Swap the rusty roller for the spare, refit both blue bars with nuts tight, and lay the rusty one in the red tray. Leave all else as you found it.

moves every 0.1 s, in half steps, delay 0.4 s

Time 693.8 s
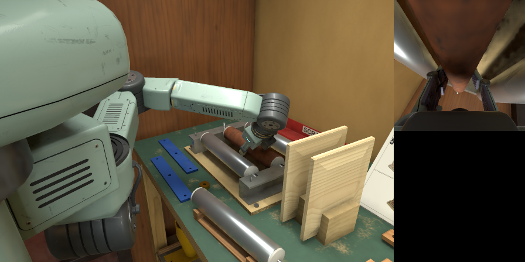C524 R535603441493573568415531458049e451548418

R506434500
R522436509501500501500
R548444524500500503500
R573458535498500504500
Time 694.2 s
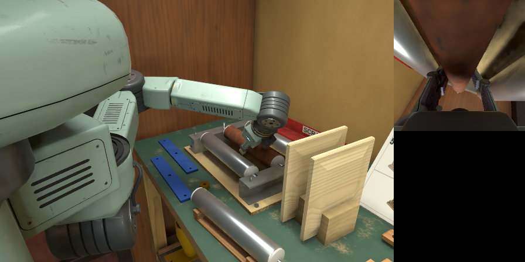C524 R535601442493573568414531458049e451546418

R592470544498500507500
R601484547498500507500
R606494550500502506500
R602504549501502504500
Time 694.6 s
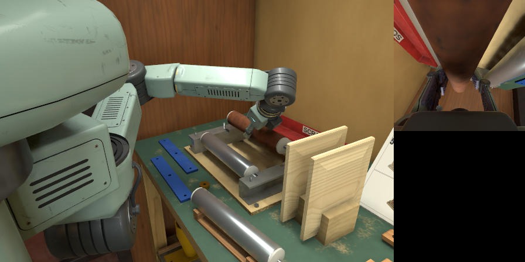C524 R540589444492574567414530458049e456541416

R601512550500502506500
R594522546498502504500
R578534536501502501500
R552536525504502502500
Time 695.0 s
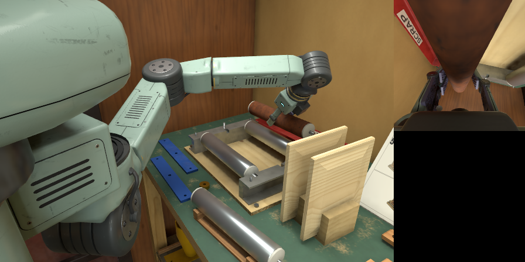C524 R559585453488575565413524456049e479542413

R527534513
R508522503
R501508501
R500500500500500500500
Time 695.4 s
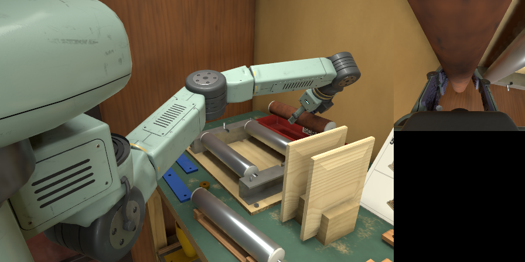C524 R581591465485576563412519456049e503549405

hold
hold
hold
hold
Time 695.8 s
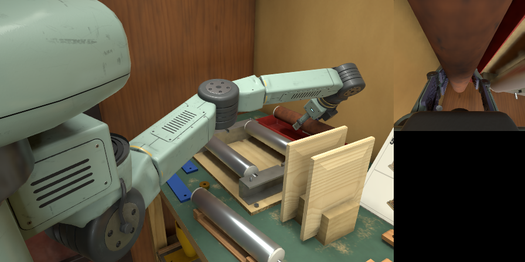C524 R585597467485575564412519457049e507553403

R499494499
hold
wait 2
R502512496
R503528494
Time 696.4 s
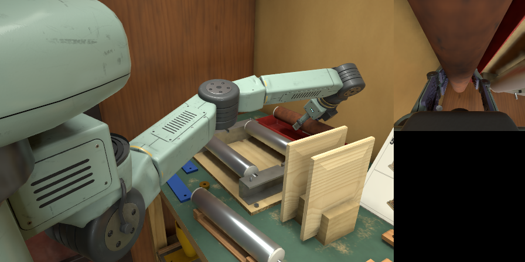C524 R585597467485575564412519457049e507553403

R503542497
R501544499
R500538497500502500500
R499526499
R499518499
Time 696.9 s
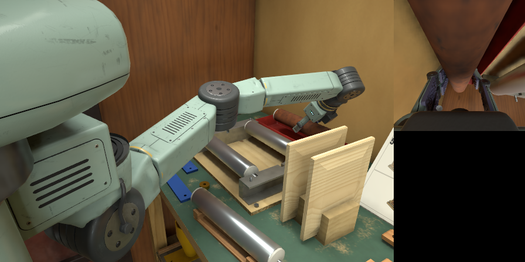C524 R585600466485575564412519457049e507554403

R500512500
R500504500
hold
hold
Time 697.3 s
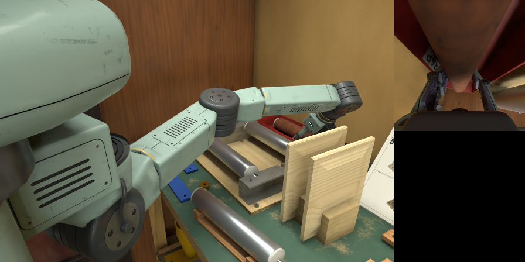C524 R585609466485575564411519458049e507559404

R500498500500500500511
hold
R500498497
hold
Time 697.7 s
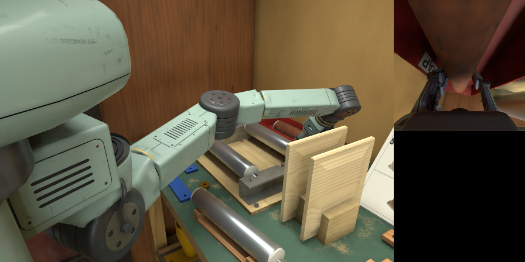C524 R585611466485575564411519457049e507560404

R499500499
R499482496
R499462490
R498448483
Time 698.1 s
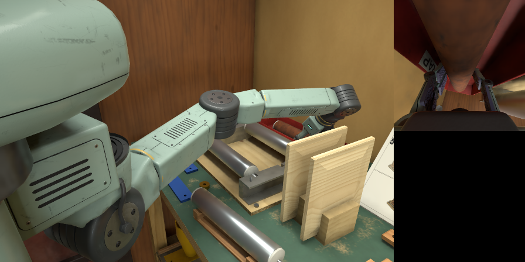C524 R585611466485575564412519457060e507560404

R495442480
R489436477500504500500
R482436470500510500500
R465444461503526503500
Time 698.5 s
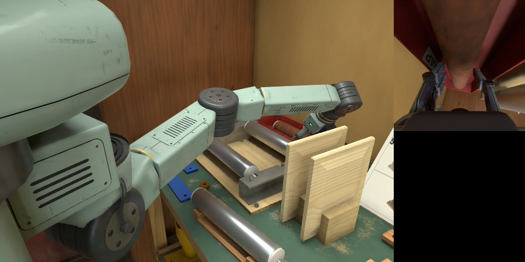C524 R585607465485575564412519458060e506557404

R451452452503542506500
R437460446503556509500
R429468441505570514500
R422476436508578520500e345472521
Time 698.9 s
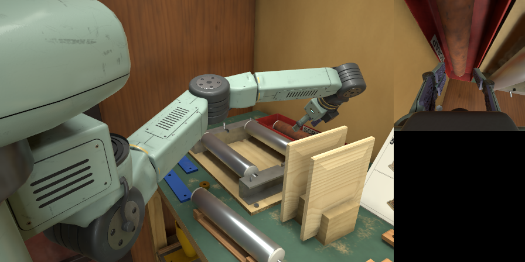C524 R583595461487575565410519460060e501549406

R418484432509582524500e348510518
R414488427509584527500e346518507
R412490429509584530500e353506488
R408494425509588533500
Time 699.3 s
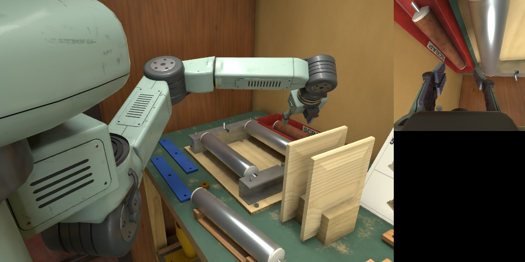C524 R570584448512572568401514503060e473539414

R410498426505588531500
R412500426501588530500
R412504426498590527500
R415506426494592523500
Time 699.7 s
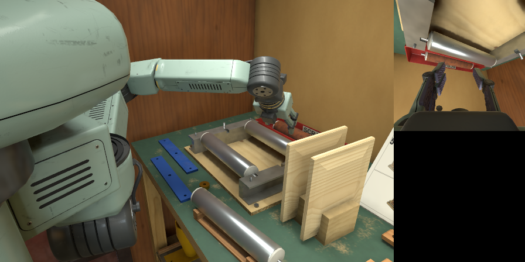C524 R551581432538572558421493561060e439540415

R422506430490588518500
R428508436484584512500
R435510441480580505500
R439510442477574502500
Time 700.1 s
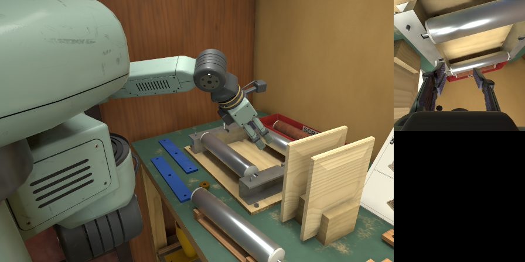C524 R532581415551581529479478595060e411546406

R440512441475570497500
R442516439475564494500
R445522439477550494500
R454524444482534495500
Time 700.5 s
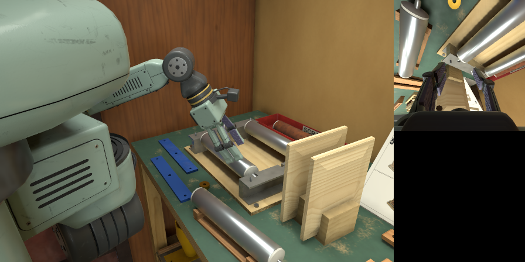C524 R516582401550586489541487590060e401563402

R474522458489518497500
R491518476494508500500
R499510490
hold
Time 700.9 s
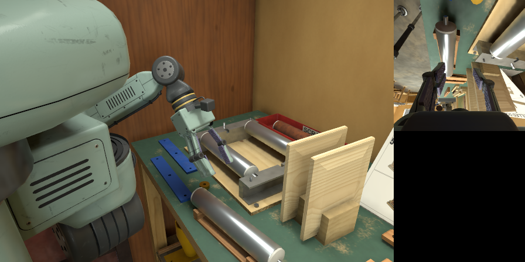C524 R504585390541581458574497567060e400579401

hold
hold
hold
R501500501
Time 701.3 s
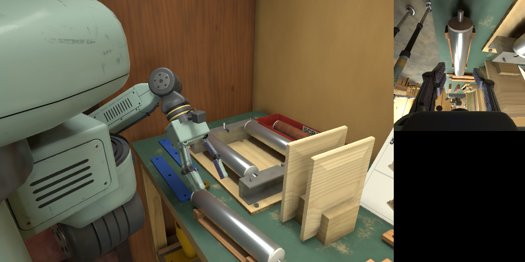C524 R500589382537577448582500558060e399585398

R501502501
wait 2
R509514489
R517530478
R522540471
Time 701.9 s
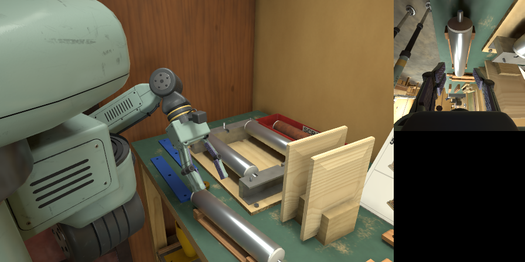C524 R500590382537577447582500558060e399585399

R523542469
R519536474
R515528478
R512526480
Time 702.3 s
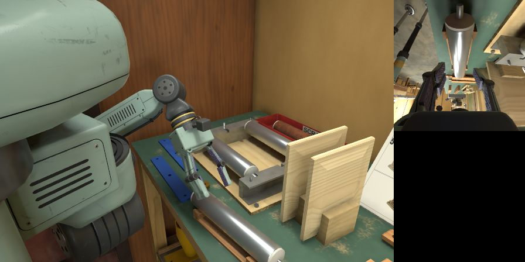C524 R502594379537577447582500558060e400587399

R513526482
R513526482e504506502
R513526482
R512524483
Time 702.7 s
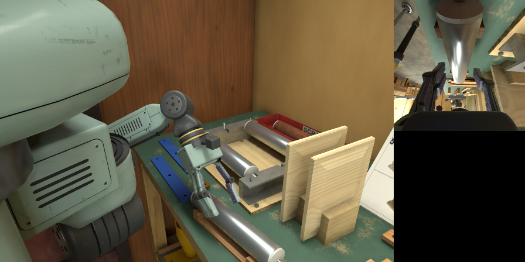C524 R506602373537577447582500558060e401592399

R510520485
R504512493
R500504497
hold
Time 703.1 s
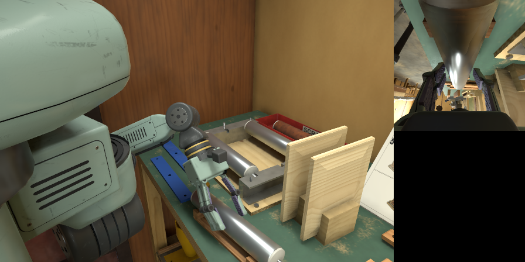C524 R509608369537577447582500558060e402594399

hold
R500500500500500500460
R500500500500500500460
R500500500500500500460
R500500500500500500460
